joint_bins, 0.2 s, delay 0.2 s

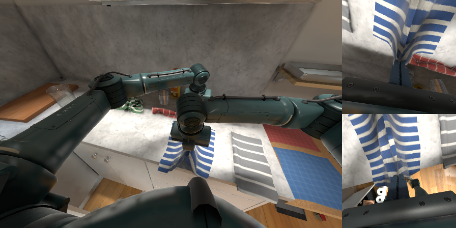R joints 88 13 -89 116 78 -99 105, 353 -5 1063, 20 -10 -97, -8 -99 9, 2. L joints 87 8 -87 68 76 -79 -122, 580 -18 1059, 25 -10 -96, 6 99 -9, 2. Torso joints 497. Base. Head 12 42. Camera 111 18 1431, 73 15 -67, 21 -98 0

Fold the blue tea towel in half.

147 135 124 135 143 128 126 8 133 120 133 122 132 127 129 8 128 128 128 128 128 128
